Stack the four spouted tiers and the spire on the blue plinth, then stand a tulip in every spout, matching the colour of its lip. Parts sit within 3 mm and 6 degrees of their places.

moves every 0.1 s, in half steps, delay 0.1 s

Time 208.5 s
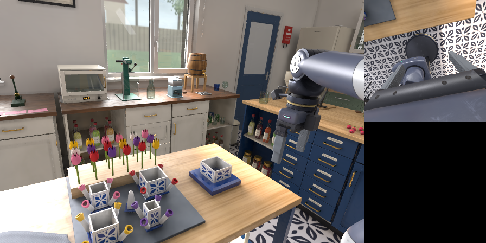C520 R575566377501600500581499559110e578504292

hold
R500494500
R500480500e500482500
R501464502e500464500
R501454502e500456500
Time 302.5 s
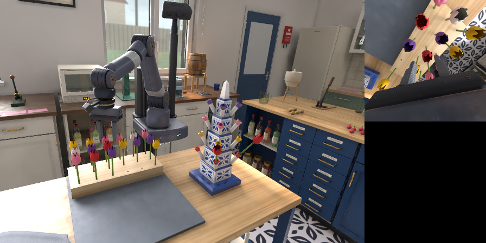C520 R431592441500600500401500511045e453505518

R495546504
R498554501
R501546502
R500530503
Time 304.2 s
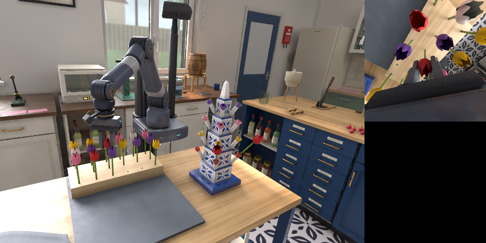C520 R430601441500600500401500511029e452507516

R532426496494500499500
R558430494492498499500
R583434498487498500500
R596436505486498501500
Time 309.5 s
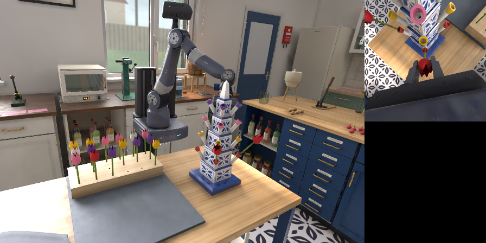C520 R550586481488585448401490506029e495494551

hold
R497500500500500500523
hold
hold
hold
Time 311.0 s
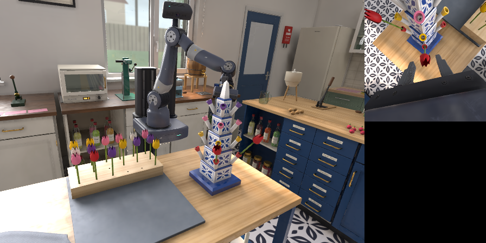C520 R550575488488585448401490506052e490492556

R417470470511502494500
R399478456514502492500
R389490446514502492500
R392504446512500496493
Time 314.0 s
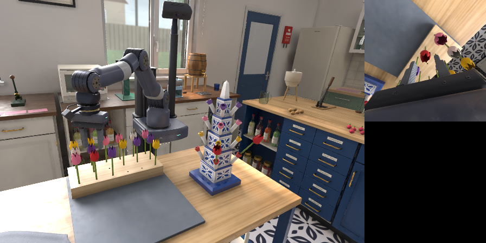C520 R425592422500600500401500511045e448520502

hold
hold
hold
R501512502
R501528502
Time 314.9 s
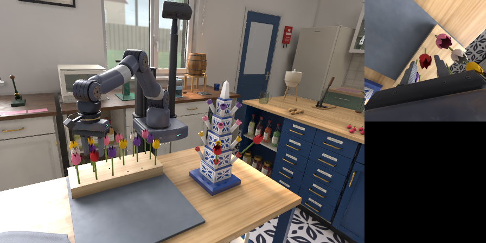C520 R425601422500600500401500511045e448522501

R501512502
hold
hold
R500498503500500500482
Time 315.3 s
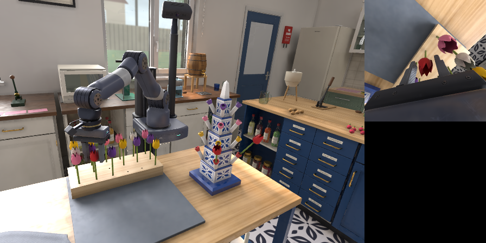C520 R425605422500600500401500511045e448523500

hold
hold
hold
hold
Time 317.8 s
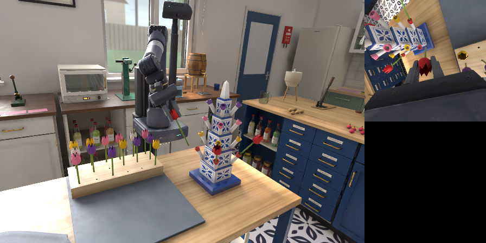C520 R499573457549586488419540457029e468492543

R520506507
R504502502499500498500
hold
hold
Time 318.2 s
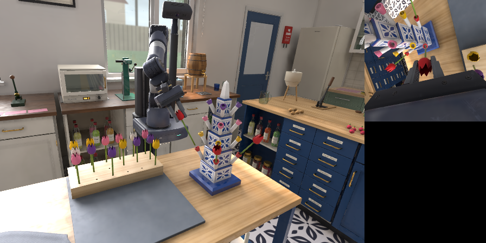C520 R503574459551585487421541454029e469492545

hold
hold
R499500498
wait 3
R504508499499500498500
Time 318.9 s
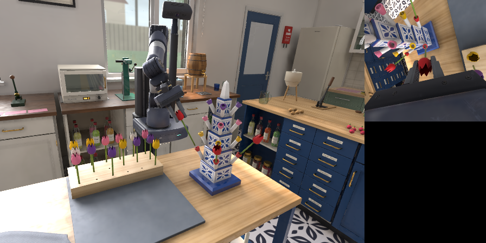C520 R503574459551585487421541454029e469492544

R508516497498500497500
R512520496
R513522498
R518528497
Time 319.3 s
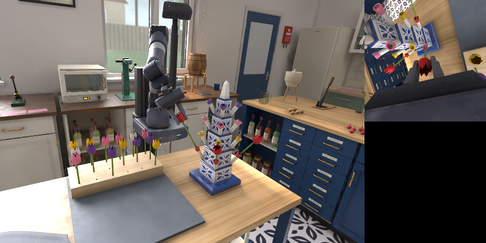C520 R505577458553584487422542454029e469492543

R518530497
R518528497
R516526498
R510520497
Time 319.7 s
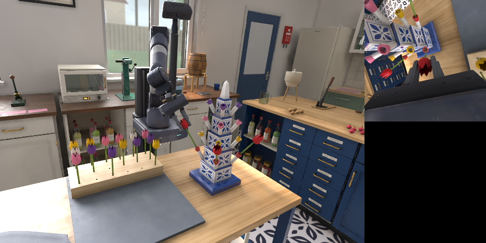C520 R509583457553584487422542454029e471493539

R506514498
hold
R501500502
hold
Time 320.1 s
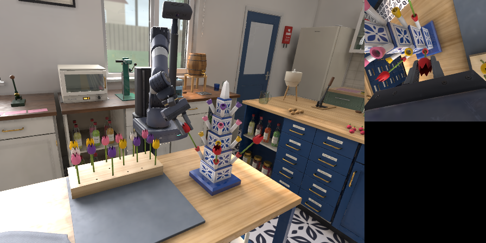C520 R511587457553584487422542454029e471494537

hold
R498498501500500500523
hold
hold
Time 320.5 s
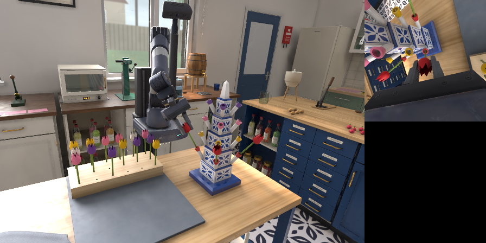C520 R511587457553584487422542454033e471494537

hold
hold
hold
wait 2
R488484504
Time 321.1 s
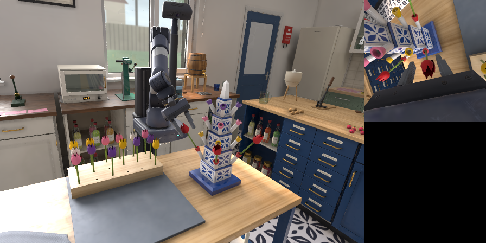C520 R511586457553584487422542454052e471494537

R475468506
R466458508
R462456509498500501500
R450466503491502504500
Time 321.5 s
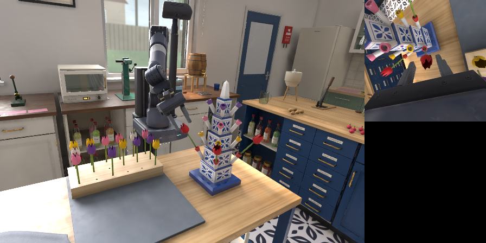C520 R505579458553584486422542454052e470493541

R435484494483502510493
R426512485473504518500
R428536477467504522500
R431552474466504525500
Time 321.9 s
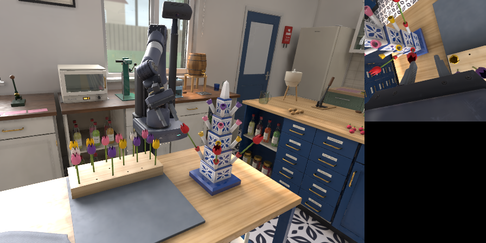C520 R491579456544585472417526450045e467491548

R435558474468506527500
R450550480476506521500
R470536490485504514500
R486520495
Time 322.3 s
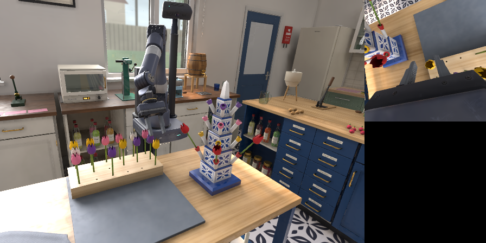C520 R479590451530583453413503450045e466491547

hold
R500500500498500501500
hold
hold
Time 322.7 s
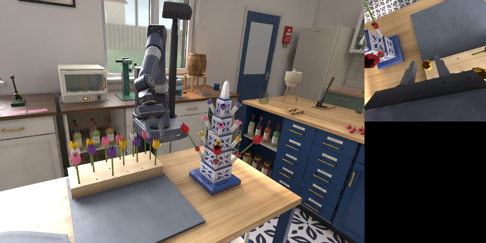C520 R478591450528583451413500450045e466491546

R504512499
R508528497
R506544498
R503552500
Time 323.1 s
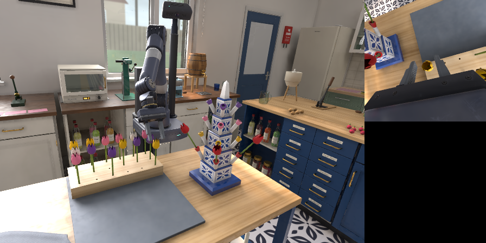C520 R479595450528583451413500450045e466492544

R500546503
R498532501
R498516501
hold
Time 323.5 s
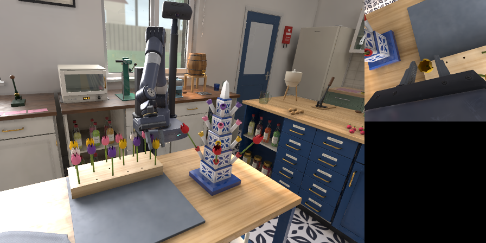C520 R479604450528583451413500450045e466494537

hold
R498498501500500500483
hold
hold
hold
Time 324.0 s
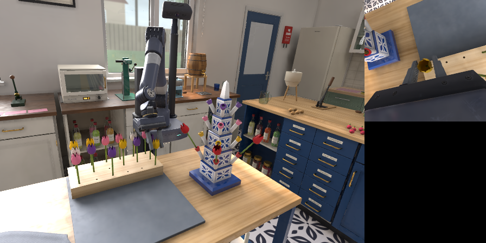C520 R479604450528583451413500450031e466494537

hold
hold
R500478500
R501456502
R502436503
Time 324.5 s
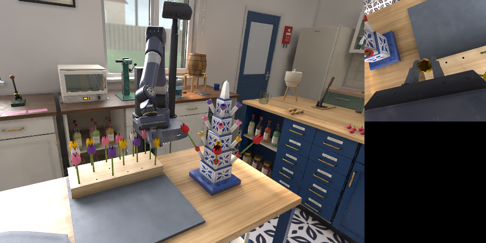C520 R479601450528583451413500450029e466494538

R506424505
R523420518505500504500
R544424532509500508500
R565430544511502512500
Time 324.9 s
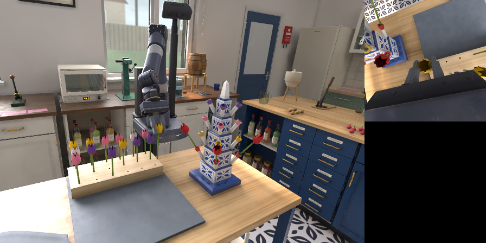C520 R483585453526585453413499450029e467490550

R579432548511502512500
R588434547511502512500
R590436540510502510500
R592436533509502508500
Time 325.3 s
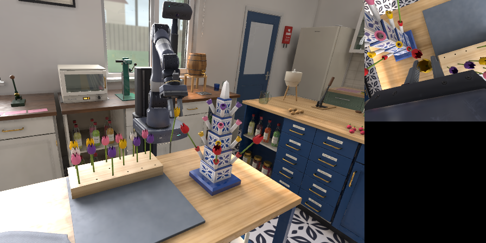C520 R500570463517590459413494452029e469489563

R596434528509502508500
R597434522506502508500
R597434520504502509500
R601438514505502506500
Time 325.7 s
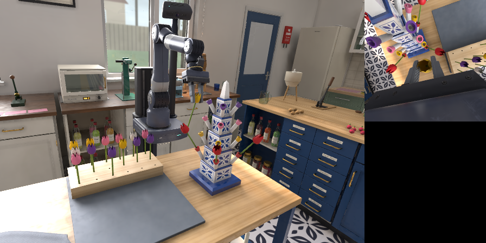C520 R521555469509593463412490453029e471489562

R604446509504502505500
R610462500
R617476492502502499500
R617494480499502498500
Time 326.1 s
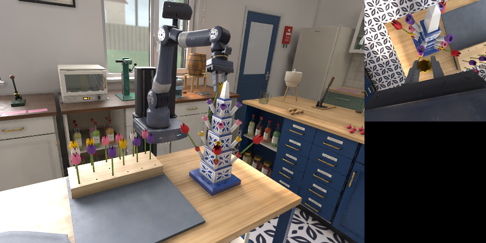C520 R545545470505593465412488455029e481491554

R613508468494500499500
R604516445489496506500
R586520425484494512500
R564526412480492517500
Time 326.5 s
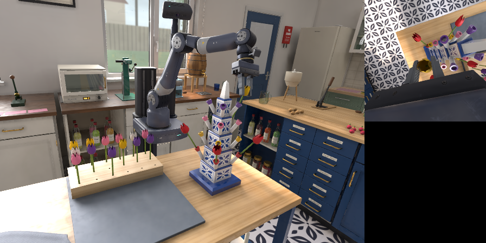C520 R569547461502592460412482455029e500499541

R542528413478492521500
R520526433483494518500
R503524460488494511500
R494512482
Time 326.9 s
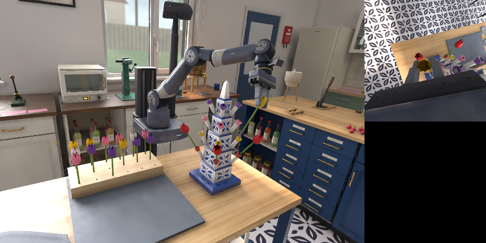C520 R578553445492586449418465455029e516514529

R495502494
hold
hold
hold
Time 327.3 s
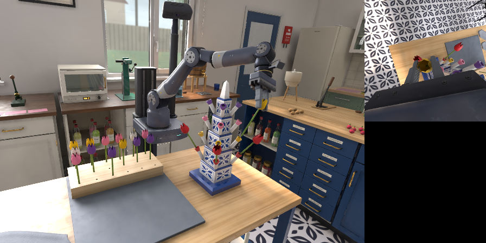C520 R578554444492585447419463454029e517514528

hold
R494498502
R492498503
R494496502
hold
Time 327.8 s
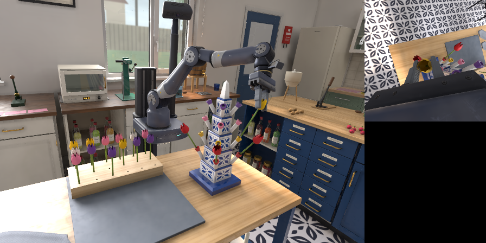C520 R577554444492584447419463454029e517514528

hold
hold
R492506503499500498500
R489512506498500497500
R486518505
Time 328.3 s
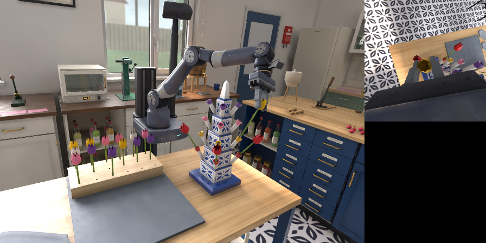C520 R577555444492584447419464454029e516513529

R486524501503502500500
R488530494508504507500
R490538490513506510500
R492538489514506512500
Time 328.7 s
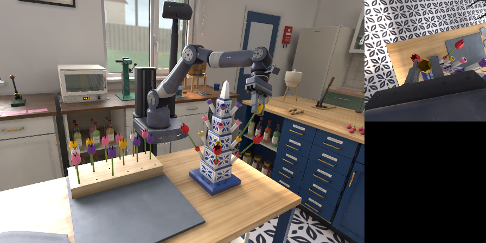C520 R574560444490585449419463455029e515513528

R491532492510504510500
R491524494506502508500
R490514497504502505500
R494506499502502503500
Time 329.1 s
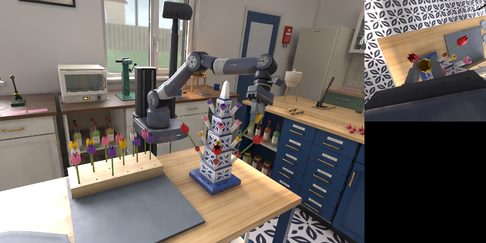C520 R573568442482588456420461454029e520520523

hold
hold
hold
R496498501502500499523
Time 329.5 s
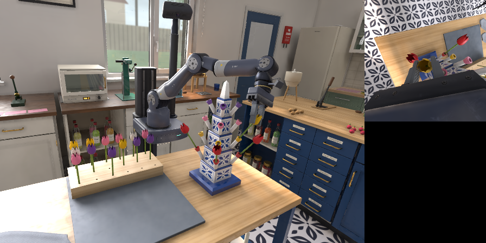C520 R573569441480588457420460455029e521521522

hold
hold
hold
hold
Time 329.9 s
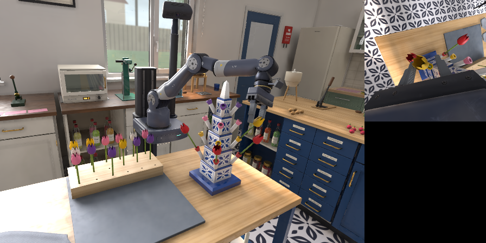C520 R573569441480589458420461454052e521522522

hold
R498498501
hold
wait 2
R503478508
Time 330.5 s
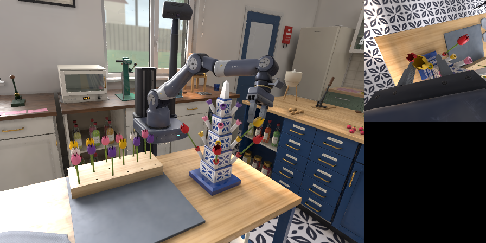C520 R573569441480589458420461454052e521522522

R512460513
R517448520
R514444525
R493444538499496496500
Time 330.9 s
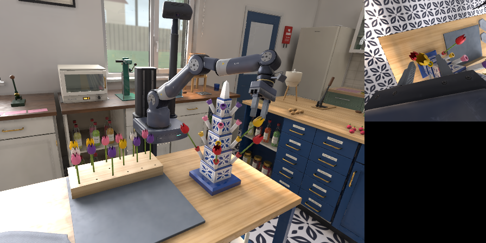C520 R576562444481589458420461454052e523523522

R464448549500494493500
R435446564501494492500
R420452570503492490500
R405462566503490488500
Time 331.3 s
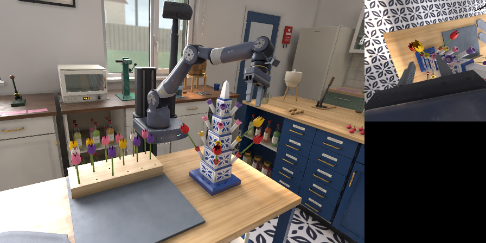C520 R570550454486589457420464452052e513509532

R395474556505490486493
R387488542506492488500
R383502528507494490500
R381518514507494490500
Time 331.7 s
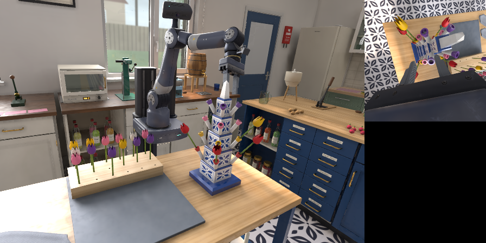C520 R548544466497591459421473445045e488493549

R384528502504494489500
R387536492503496490500
R386542485502496489500
R392546479500496490500
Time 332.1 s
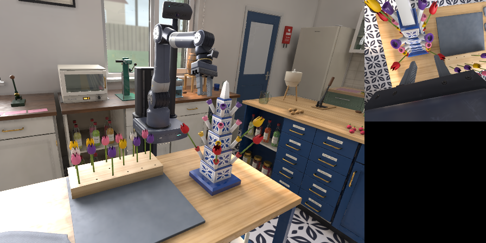C520 R523550467507592462422481441045e473489560

R394548475498496491500
R394550472498498491500
R397550472498498491500
R395552474498496491500
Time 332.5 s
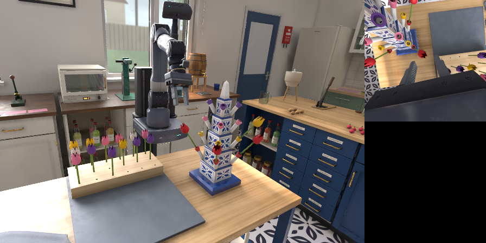C520 R499561461515591462422487438045e469488564

R394552475498496491500
R394550475500498490500
R395548474501498492500
R394548472500496493500
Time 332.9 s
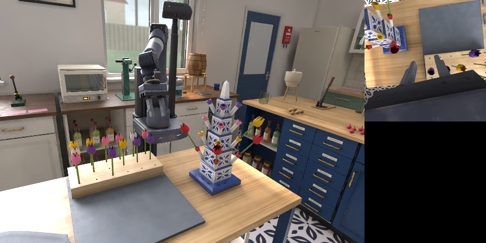C520 R476572456524590462423494436045e467489557

R395548474498496491500
R402550476498496491500
R417550480498498494500
R445544486
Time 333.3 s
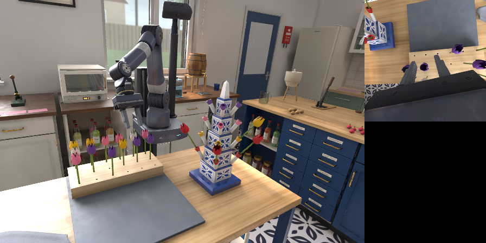C520 R453583450532587463425499434045e459492543

R470536493499500498500
R488520497
R496506501500500500500
hold
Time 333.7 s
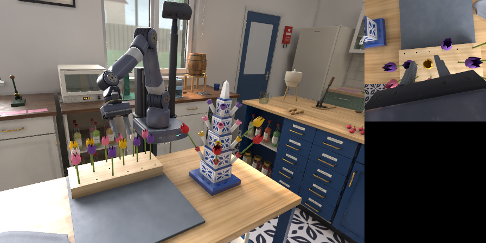C520 R445591448534586463426500433045e454496536

hold
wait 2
R503500500
R504500499
hold
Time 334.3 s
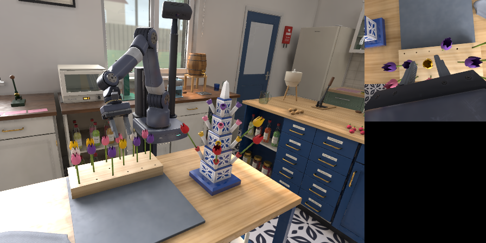C520 R445591448533587463426500433045e454495536

hold
hold
R502514499
R502530496
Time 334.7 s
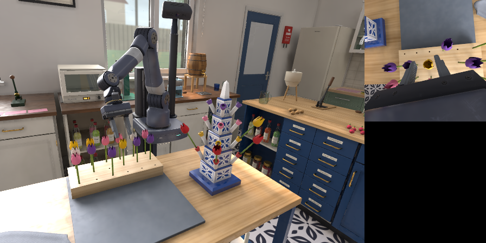C520 R446591447533587463426500433045e454495536

R502546499
R501552502
R500546503
R498530501
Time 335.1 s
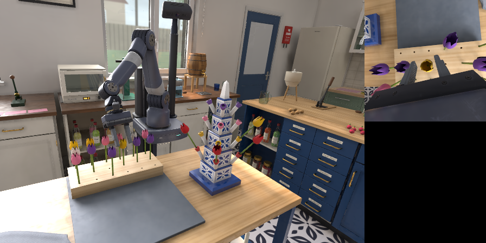C520 R446602447534586463426500433045e452498531

R500516503
R501504502
hold
R500498500500500500482
hold
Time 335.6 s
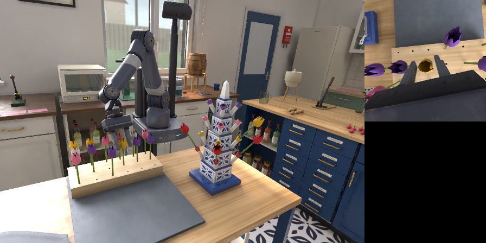C520 R446605447534586463426500433045e451499529

hold
hold
hold
hold
R500480500
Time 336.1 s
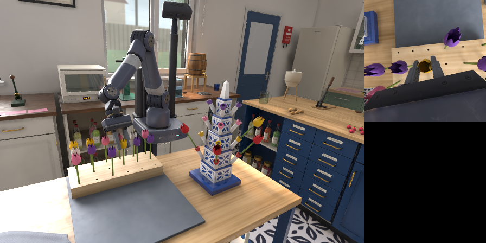C520 R446605447534586463426500433029e451499529

R500458500
R501438502
R506432501
R524438492502500499500
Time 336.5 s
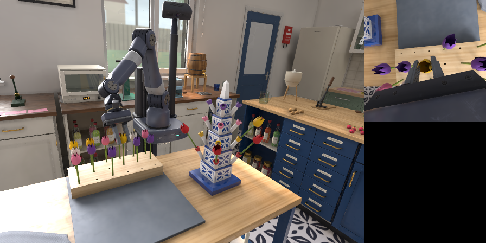C520 R446597447534587463426500433029e453497533

R545448484505502496500
R572454473509504496500
R592452466512504493500
R602450463511506492500
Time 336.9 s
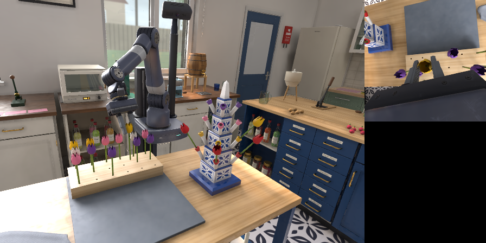C520 R455585444534587465424504435029e458495536

R602450463511506492500
R604450465512506493500
R604452462512506493500
R604454462513504490500
